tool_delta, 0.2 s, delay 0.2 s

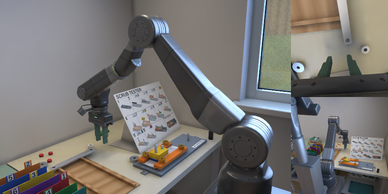R -195 439 1038, 0 100 0, -74 0 67, 37. Base. Camera 508, 0 24 97, 100 1 0

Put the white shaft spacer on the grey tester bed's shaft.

R503576524499500502500 B500500500
